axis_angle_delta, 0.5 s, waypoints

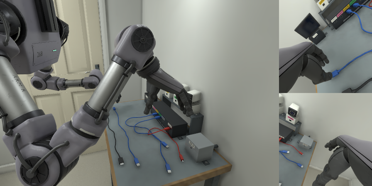R 488 -225 296, 0 0 -100, 100 0 0, 96, tips 15 -12 123, 26 105 124, 5 106 125, -16 106 122, -40 102 103. L 293 352 68, 0 9 -100, -97 -24 -2, 27, tips 15 -26 124, 22 -68 125, 5 -68 126, -11 -40 66, -27 -38 59. Base. Camera 362 -621 514, 11 92 -37, 99 -11 0

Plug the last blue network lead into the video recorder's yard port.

right position: 0.0 0.0 0.0
left position: -0.1 0.1 -4.9; rotation: 0.24 -0.01 0.97 0.5; gripper: 2.7; thumb: 0.0 -0.1 0.0; index: 0.0 0.1 0.0; middle: 0.0 0.0 0.0; ring: 0.0 0.0 0.0; little: 0.0 0.0 0.0
base: 0.0 0.0 0.0
